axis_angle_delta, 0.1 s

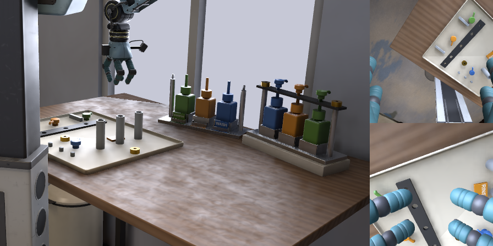R 462 -147 138, -1 -2 -100, -83 -56 2, 33, tips 19 -24 110, 19 25 111, -19 25 111, -19 -25 111. L 472 145 452, 0 0 -100, 0 -100 0, 112, tips 19 66 131, 19 -66 131, -19 -66 131, -19 66 131. Base. Camera -1075 -464 478, 96 7 -28, 9 -99 6

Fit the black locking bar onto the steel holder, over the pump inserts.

right position: -2.3 7.0 -3.9; rotation: 0.04 0.01 1.00 11.5; gripper: 3.5; thumb: 0.0 -0.2 0.1; index: 0.0 0.1 -0.1; middle: 0.0 0.1 -0.1; ring: 0.0 -0.1 -0.1
left position: 0.0 0.0 0.0; rotation: -0.43 0.90 0.05 0.1
base: 0.0 0.0 0.0
